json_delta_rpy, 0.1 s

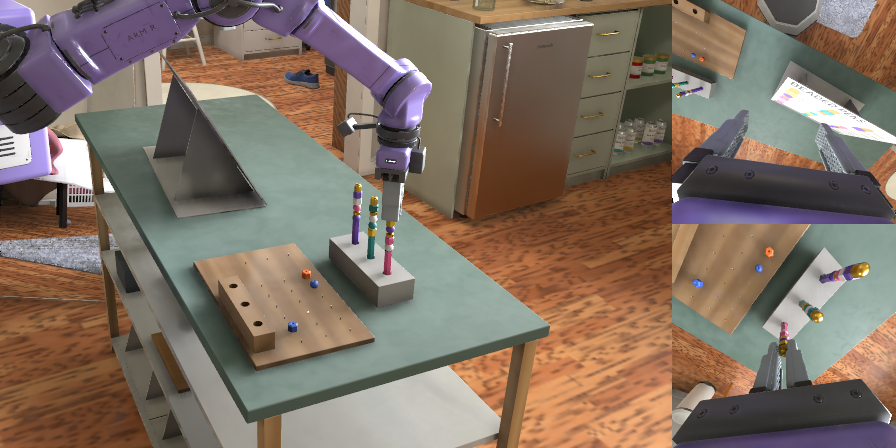R 617 -414 164, 0 0 -100, 81 59 0, 12. L 562 43 402, 0 0 -100, 0 100 0, 94. Base. Camera -214 -1241 721, 58 68 -45, 77 -64 4

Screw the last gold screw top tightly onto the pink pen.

{"right": {"position": {"x": -0.5, "y": -0.5, "z": -0.9}, "rotation": {"roll": 0.0, "pitch": -0.1, "yaw": -12.8}, "grip": 0.00}}
